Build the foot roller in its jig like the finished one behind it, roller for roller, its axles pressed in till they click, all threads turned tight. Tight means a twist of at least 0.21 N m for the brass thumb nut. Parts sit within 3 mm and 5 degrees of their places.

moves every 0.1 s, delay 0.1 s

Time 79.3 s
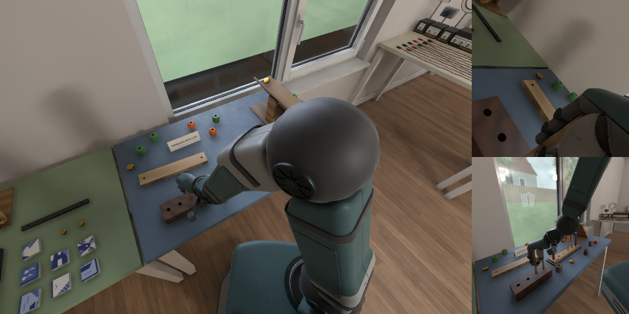C555 R456659324487599511425483564002t515539624i524555626m506556625e519535275

R500460500
R502453501500501500500
R504447504
R509447508500503500500
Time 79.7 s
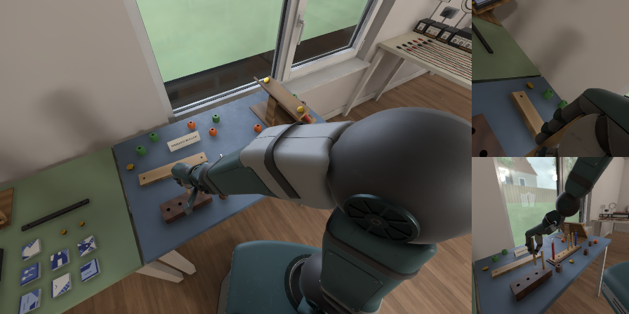C555 R456643324487599511425483564002t515538624i524555626m506556625e532530264

R516452513500505500500
R523461520500508500500
R530471526500510500500
R537483531500512500500
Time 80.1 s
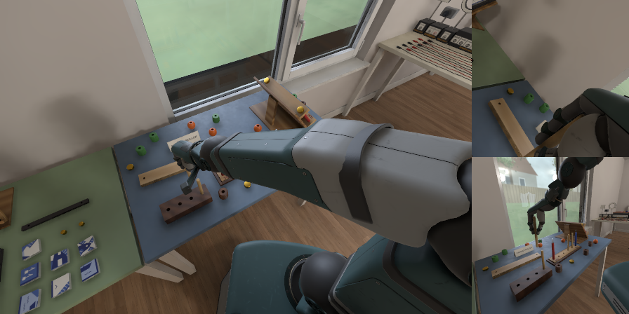C555 R462622330488599512430483570002t515538624i524555626m506556625e544528254

R542494535500514500500
R544503538500514499500
R545511539500514499500
R545517538501514500500
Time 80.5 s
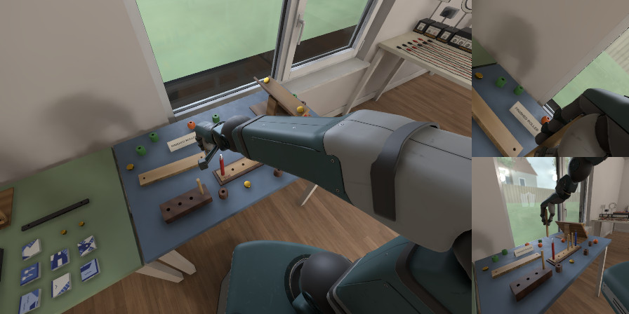C555 R478619343490599513444484581002t515538624i524555626m506556625e546528252

R545522537501514500500
R543524535500512499500
R540525533500511499500
R534523528501510500500
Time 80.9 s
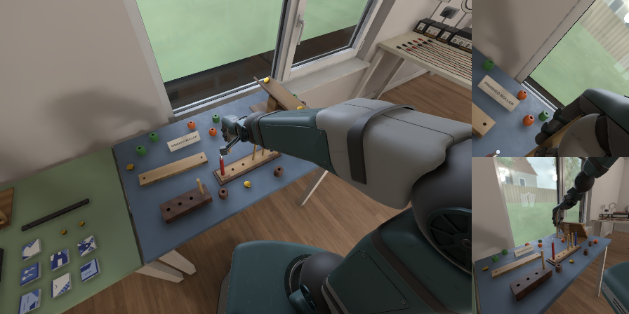C555 R495626358493599515461484591002t515538624i524555626m506556625e542529259

R526518520501507500500
R518512513501504499500
R511507507500502499500
R506504504500501500500
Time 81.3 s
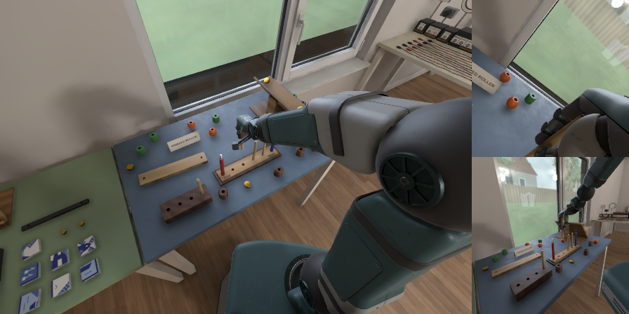C555 R505634366495599516471483594002t515538624i524555626m506556625e541530268

hold
hold
hold
R500500500500500500500
R500502500
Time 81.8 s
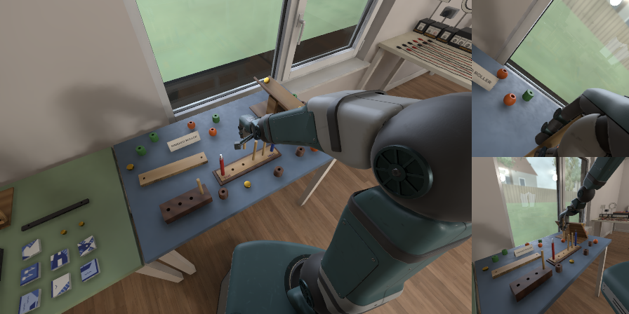C555 R507635368495599516472483594002t515538624i524555626m506556625e540530269

R500512499500501501500
R501525499
R501536500499502502500
R501540500499503502500
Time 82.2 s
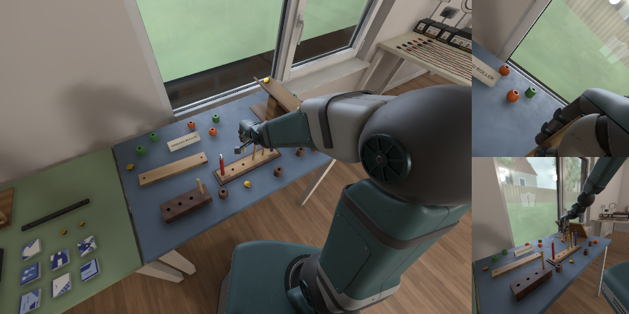C555 R507642367494599516473483595002t515538624i524555626m506556625e539531273

R501539499500502502500
R501534499500501501500
R500527499500501501500
R500520500
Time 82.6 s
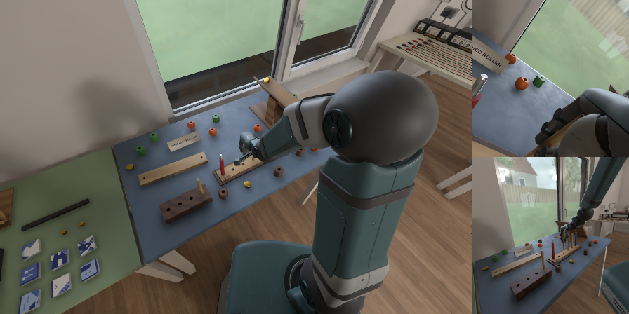C555 R507657367492599515476484596002t515538624i524555626m506556625e536536286

R501514500
R501510500
R500508500
R500508500
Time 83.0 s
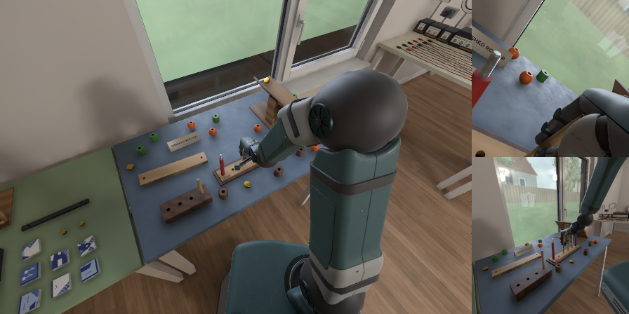C555 R507663367492599515476483596002t515538624i524555626m506556625e534539292

R500506500
hold
hold
hold
R500506500499498498500
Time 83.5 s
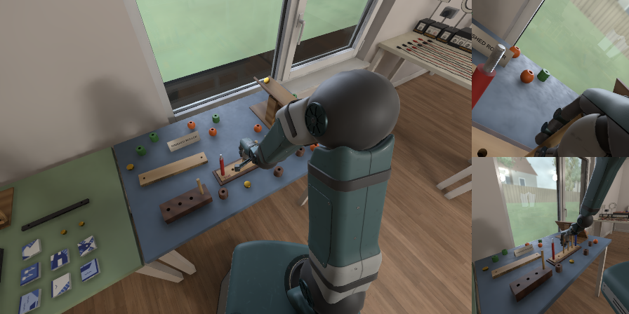C555 R507664367492598515476483596002t515539624i524555626m506556625e533540293

R499510500499497497500
R499512500499497497500
R500513499499498497500t500510497i498492497m500495498
R500513499
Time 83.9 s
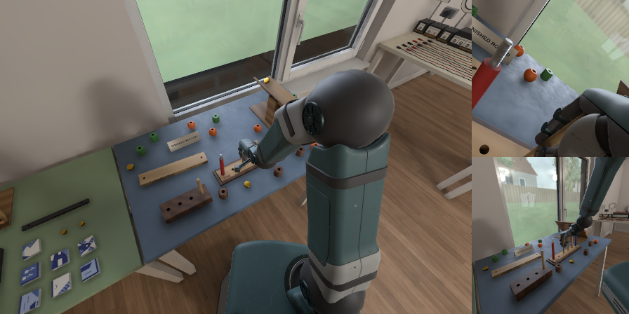C555 R507666368494599515473484595001t515539623i524555626m506556625e533541295

R500513499
R501514499t501511496i498494498m500494498
R501512499
R501513499
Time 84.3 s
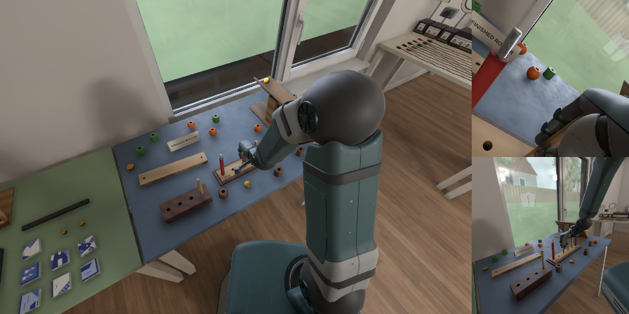C555 R507668368495599515472484595001t515539624i524555625m506556624e532542297

hold
hold
R501507499t501506498i499497499m500497499
R501499499t500501500i500499500m500499500
R501488499t500498500i500502500m500502500
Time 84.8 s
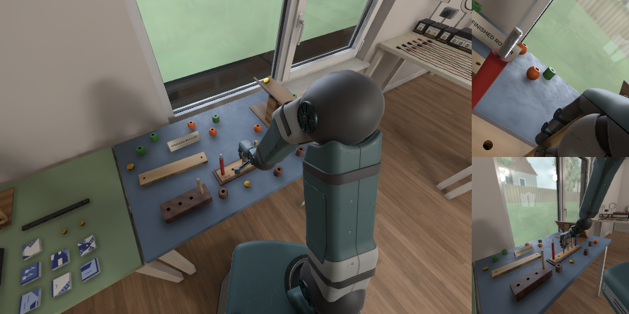C555 R507668368495599515472484595002t515539624i524555626m506557625e532542297

R501474499t500496500i500504500m500504500
R500458500500500500500t500490500i501512499m500510499
R499452499t500488500i500512499m500511500
R499454500t500492500i500508499m500506500
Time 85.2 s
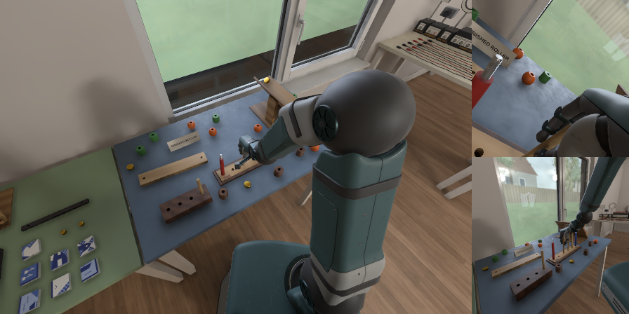C555 R507658367495599514472485595011t515535624i524561626m506562625e535537288

R499461499i499502500m500501500
R496471496500498500500i500499500
R489478490500497500500m500499500
R477485480500493500500i500499500
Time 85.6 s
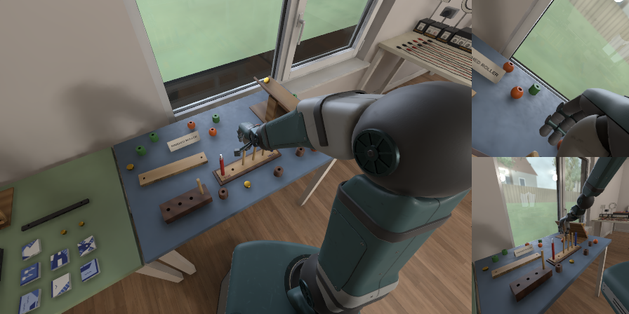C555 R506642366495599514471485595026t515527624i524568625m506567625e539531274

R467489471500490500500
R460494465500488500500
R457497462500486501500
R455499461500486501500
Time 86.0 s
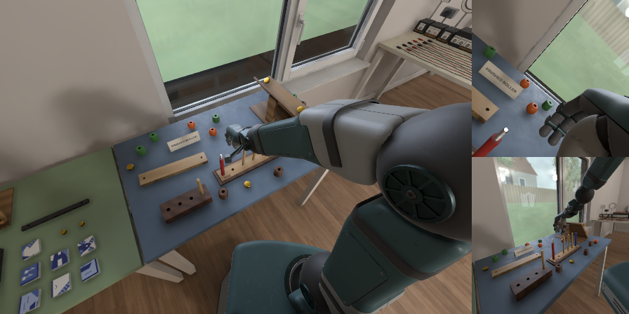C555 R494637356494599514459485590026t515526624i524567625m506567625e540529265

R455501461500486501500
R456502461500486501500
R459503464500486501500
R466503471500489501500
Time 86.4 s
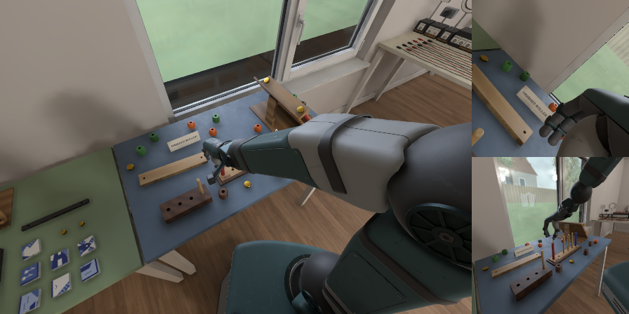C555 R477636340491599513442484580025t515526624i524567625m506567625e540529260

R476503479500492501500
R485502486
R491501491500497501500
hold
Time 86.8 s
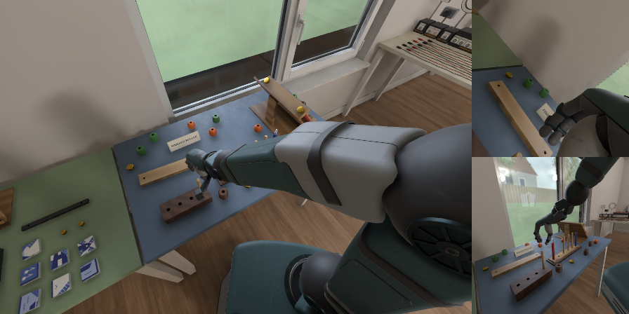C555 R467637331489599512433483572025t515526624i524567625m506567625e538529260

hold
R499500500499500500500
hold
hold
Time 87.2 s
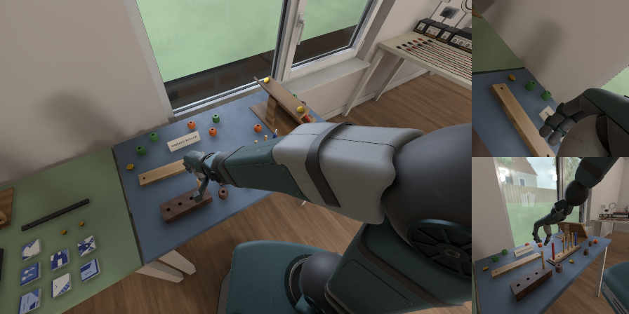C555 R466637330488599512432483571025t515526624i524567625m506567625e538529260

R501512500
R501525500
R500534501500500500500
R500537500
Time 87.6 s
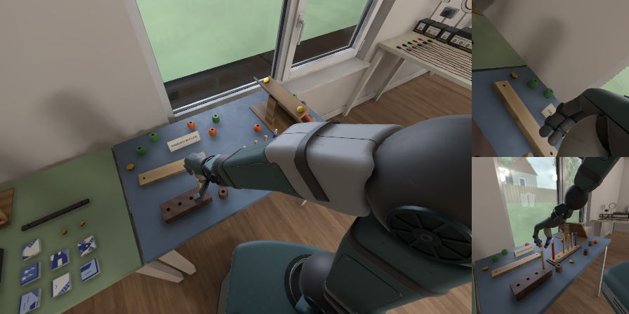C555 R466643330488599512432483571025t515526624i524567625m506567625e535530264

R501539499
R500538500
R500532500
R500524500
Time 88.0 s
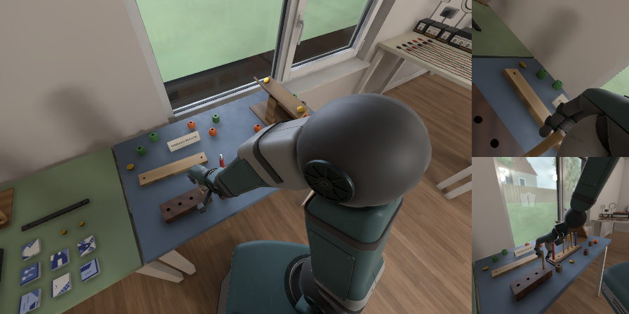C555 R466658330488599512432484571025t515526624i524567625m506567625e524534275

R501513500
hold
R500500500
hold
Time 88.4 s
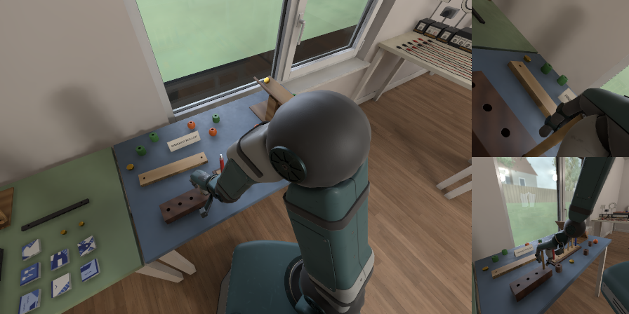C555 R466665330488599512432483571025t515526624i524567625m506567625e519537280

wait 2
Rt500503500i500496500m500496500
hold
Ri500496500m500496500
Rt500503500i500496500m500496500
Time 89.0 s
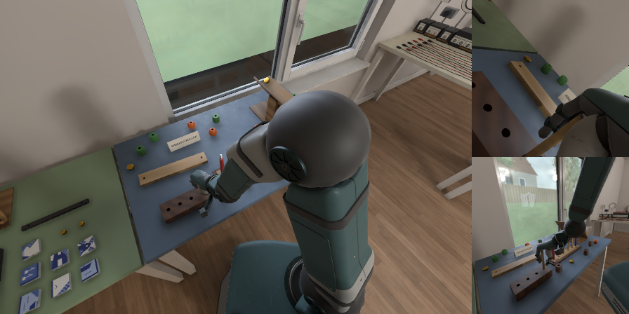C555 R466665330488599512432483571021t515528624i524564625m506564625e519537280

Ri500496500m500496500
Rt500503500i500496500m500496500
Rt500503500i500496500m500496500
Ri500495500m500496500
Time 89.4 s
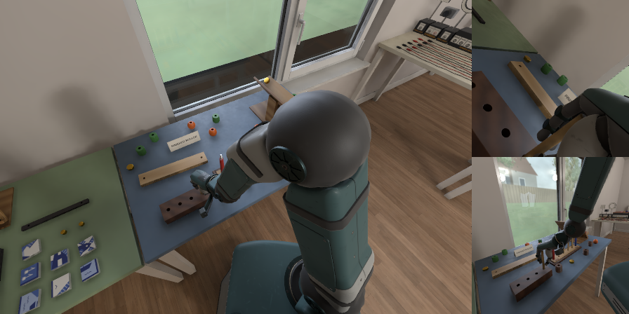C555 R466665330488599512432483571014t516531624i524560625m506560625e519537280

Rt499503500i500495500m500495500
Rt499503500i500495500m500495500
Ri500495500m500495500
Ri499499499m500499499
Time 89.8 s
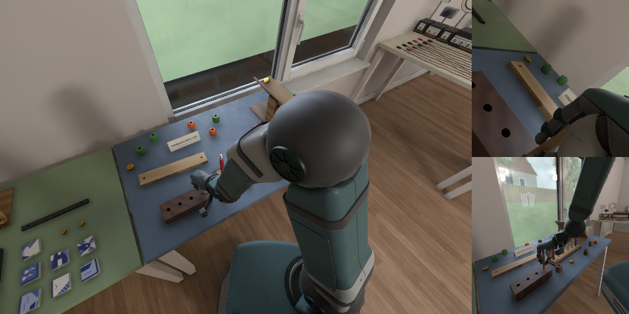C555 R466665330488599512432483571006t515534624i524555626m506555625e519537280

Rt501506498i499498498m500498498
Rt502512496i498496498m499496497
R500494500i499495498m499495497
R500484500t501509498
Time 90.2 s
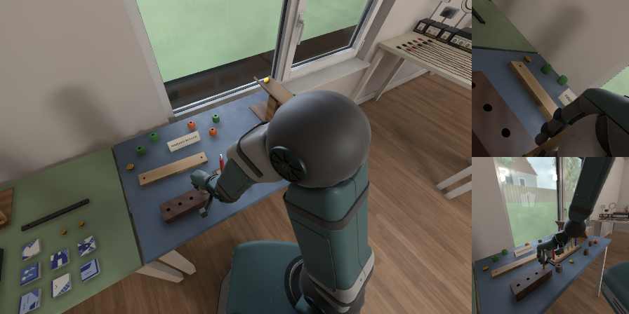C555 R466665330488599512432483571004t515535624i524554625m506554625e519537280

R500476500t500506498m500496498
R501472500i499496499m500496499
R501468501
R501462501i499497499
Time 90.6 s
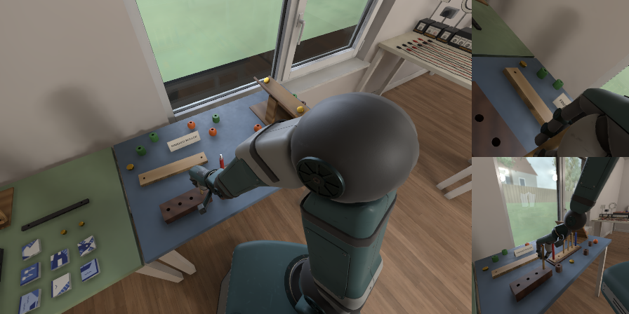C555 R466658330488599512432483571003t516536624i524553625m506554625e525533274

R504456504500501500500
R508452508500503500500
R514452514500505500500
R520455521500507500500
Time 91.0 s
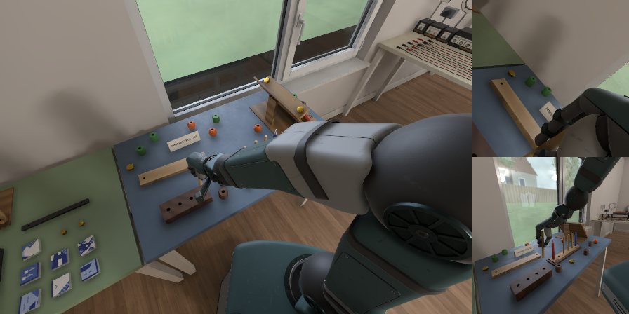C555 R467639332488599512433483573003t515535624i524553625m506554625e538529261

R527464527500510500500
R532475533500512500500t500509498i499496499m500495498
R536488538500513500500t500510497i499495498
R538501540500513499500t500511497i498494498m500494497
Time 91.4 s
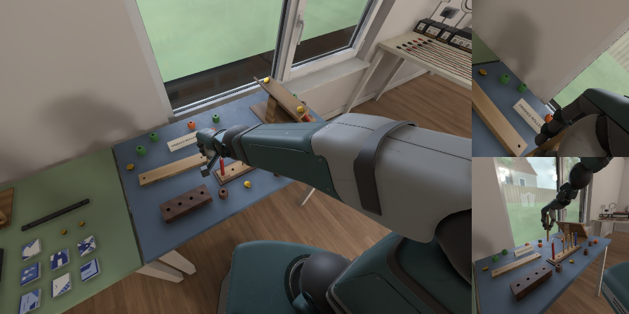C555 R477623342490599513444483581003t515535624i524553625m506554625e545528253

R537513537500512499500
R532523532500510499500t501512496
R525526524501507500500i499494498
R516524515501504500500
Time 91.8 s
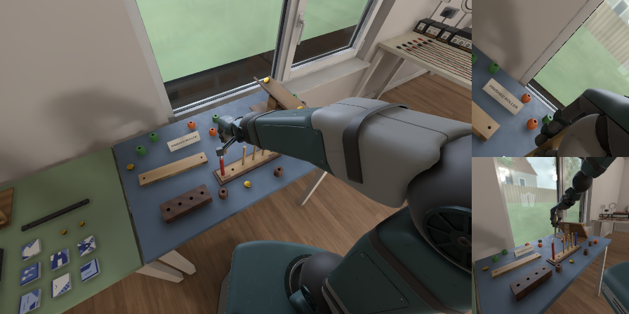C555 R491627357492599514458484589002t515536624i523553625m506554625e542529260

R508518507501502500500
R504511503t500508498i499496499m500495498
R502506501
hold
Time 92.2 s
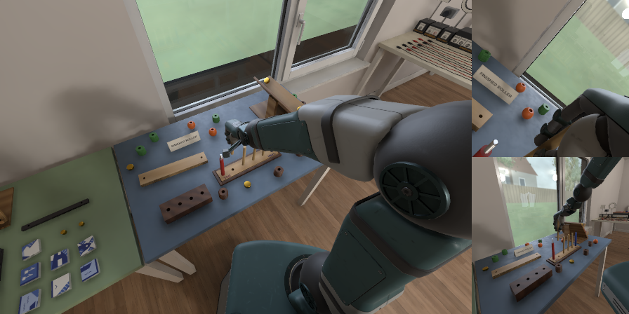C555 R495634361493599516462483591002t515536624i524553625m506554625e540530267

hold
hold
R500512500499501500500
R500525501497501500500
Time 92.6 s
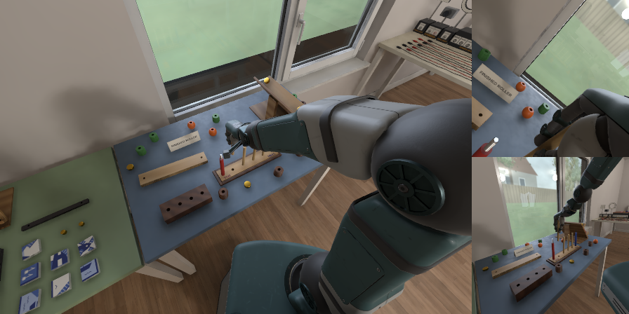C555 R495635361493599516462483591003t515535624i524553626m507554625e539530267

R499536502497502500500
R499540501497502501500
R500538500497502501500
R500534501498501500500
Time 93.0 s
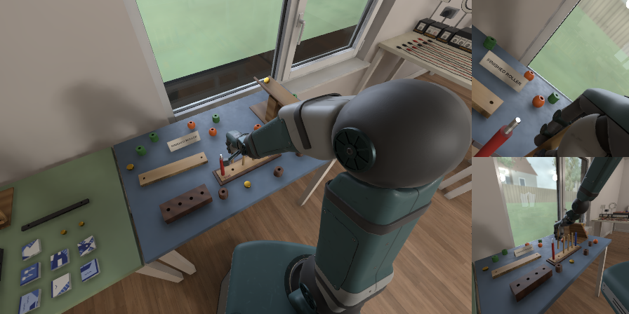C555 R495651361493599511464487593003t515535624i524553626m507554625e535533278

R500526501
R500519500
R501513500
R501510500
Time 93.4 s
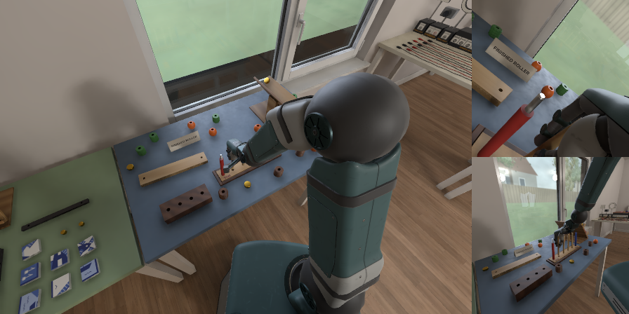C555 R495661361493599510465488593003t515535624i524553626m507554625e531537287

R501509500
R500508500
R500505500
R500504499t501510497
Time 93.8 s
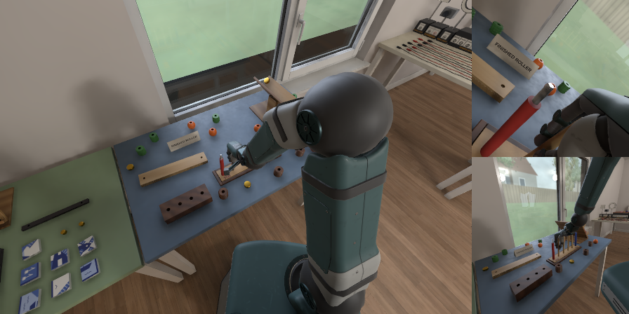C555 R495664362493599510465488593003t515535624i524553626m507554625e530539290

Rt501511496i498495498m499494497
Rt501512496m499493497
hold
R500506500501499499500
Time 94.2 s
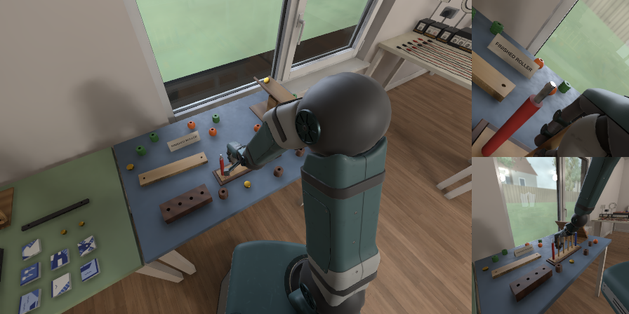C555 R495664361493599510465488593002t515536624i524553626m506554625e529539291

R500510499502498499500
R500512499502498499500
R499513499502498499500
R500513499
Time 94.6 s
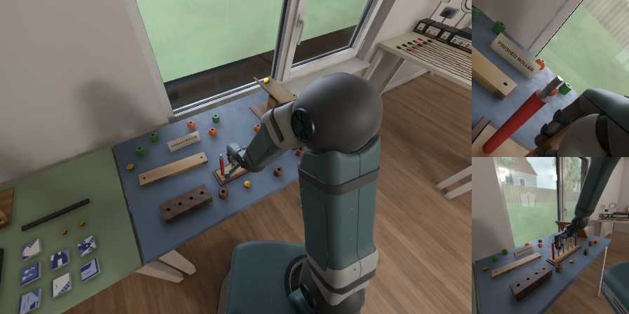C555 R495666362493599513462485592002t516537624i524553626m506553625e529540293

R500512499
R500511500
R500512499
R501512500
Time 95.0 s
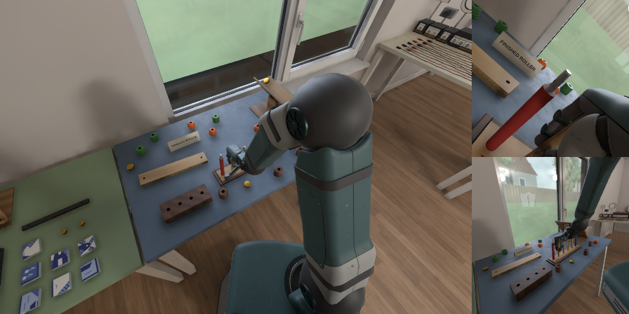C555 R495668362493599515462484591001t516536624i524553626m506553625e527542295

hold
hold
R500506499t500508497i499495498m500496498
R500500499t500503499i500498499m500499499
R500489500t500499500i500501500m500501500
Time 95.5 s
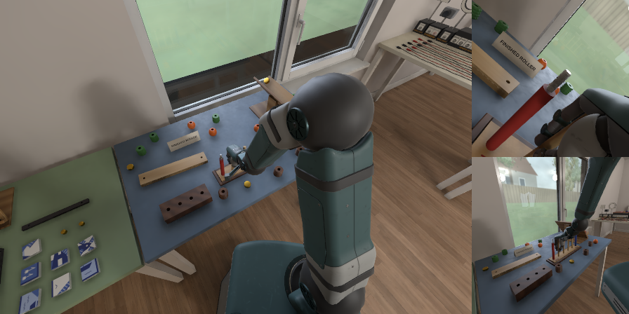C555 R495668361494599514462485591002t516536624i524553626m506553625e528541294

R501476500t500497500i500503500m500503500
R500462500t500495500i500505500m500504500
R500455499t500482500i501520499m500519499
R499456500t499476501i500527499m500525500
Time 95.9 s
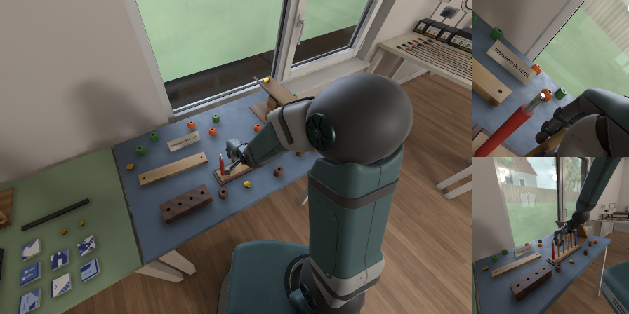C555 R495657361494599514462485591010t516532624i524558626m506557625e531537286

R499462501t499484500i499520499m500520500
R497472507499500500500i499509500
R494481514t500499500
R488490526498500499500
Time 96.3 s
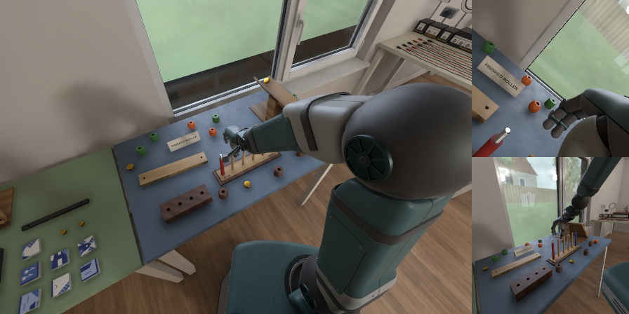C555 R494642363494599513462486591052t515513624i524581625m506580625e536532275

R483498537497499499500
R479506545497499498500
R479512548497500499500
R479516548497500499500
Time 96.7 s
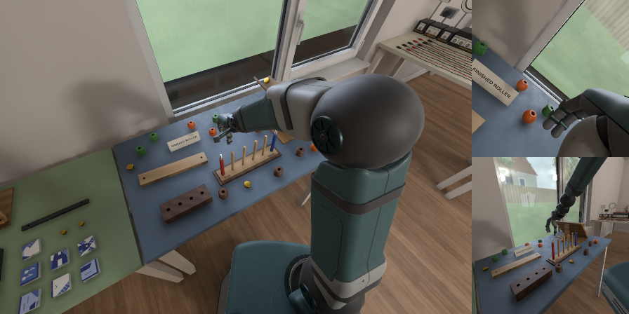C555 R487642379496600509461491591053t515513625i524581625m506580625e532536284

R479519547498500499500
R479522546498500499500
R479525546498500499500
R480527545498500499500
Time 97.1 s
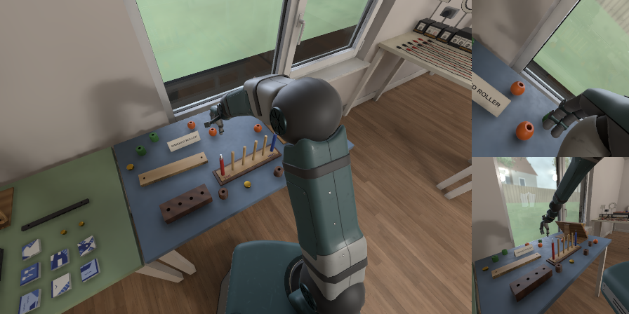C555 R478651398498600504461496592052t515513625i524581625m506580625e524548302

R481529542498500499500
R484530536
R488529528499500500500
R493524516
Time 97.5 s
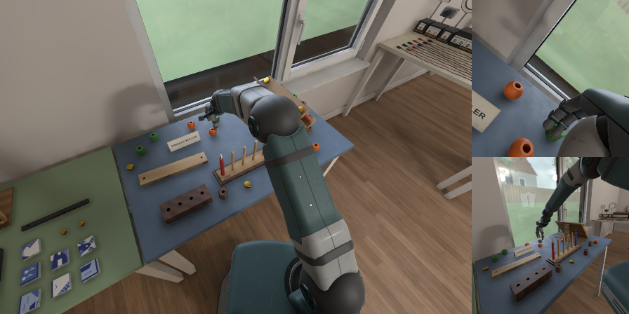C555 R470663414500600500460500592052t515513625i524581625m506580625e517566317

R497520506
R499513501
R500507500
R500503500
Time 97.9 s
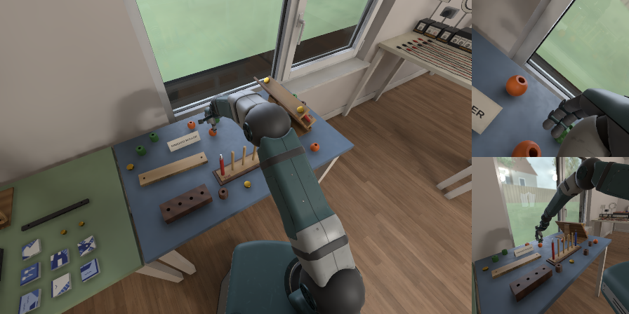C555 R469670417499600500460500592052t515513625i524581625m506580625e515574322

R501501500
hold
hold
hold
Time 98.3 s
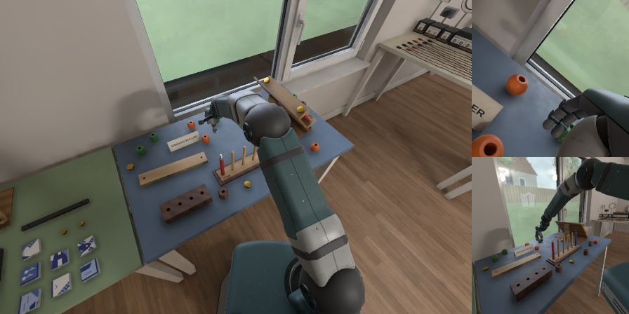C555 R469670417499600500460500592052t515513625i524581625m506580625e515574322

hold
R512497501500501500500
R525495503500504500500
R539491504500506500500
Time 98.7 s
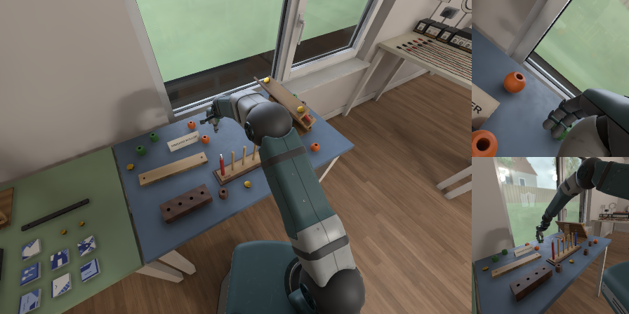C555 R472670418500600500462500592052t515513625i524581625m506580625e516574322

R548490505500507500500
R553490506500508500500
R555491506500509500500
R556492506500509500500
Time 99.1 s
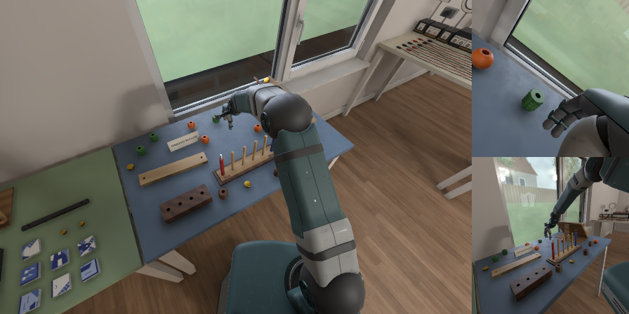C555 R492666420499600500472499596052t515513625i524581625m506580625e524568321

R556493506499509500500
R556496506499509500500
R554499506500508500500
R545504505500507499500
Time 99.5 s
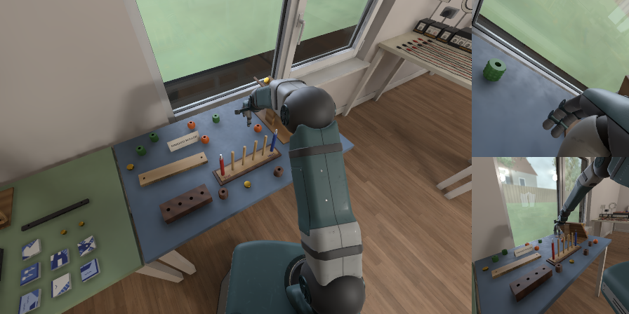C555 R514663422499600500485500599052t515513625i524581625m506580625e534564321

R534509504500505500500
R519513503500503500500
R509515501
R503512500
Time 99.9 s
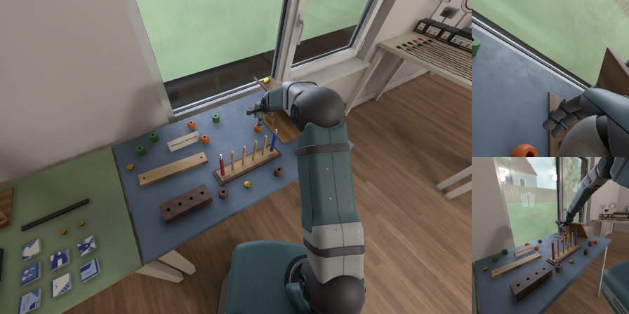C555 R526667424499600500492500600052t515513625i524581625m506580625e539565322

R501508500
R500503500
hold
hold
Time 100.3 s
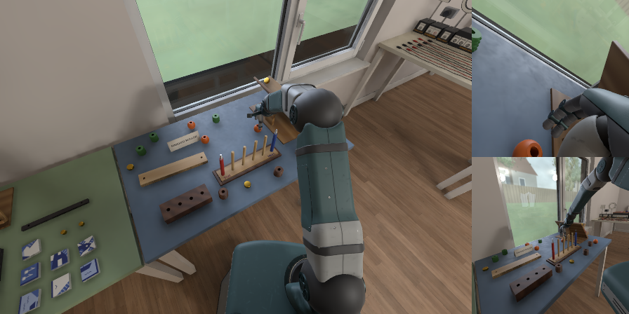C555 R526670424500600500492500600052t515513625i524581625m506580625e539567324

hold
hold
hold
R499500500
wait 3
R500509501
R500519501
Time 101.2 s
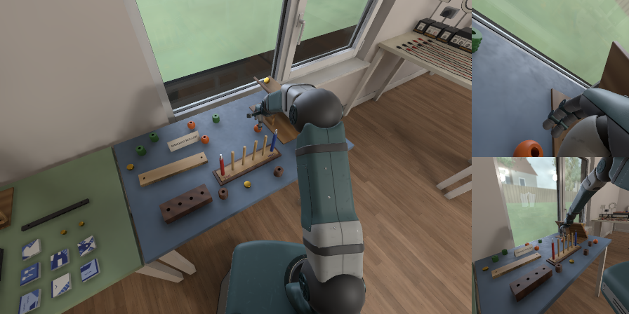C555 R526670424500600500492500600052t515513625i524581625m506580625e539567324

R500523500
R500519500
R501511500
hold
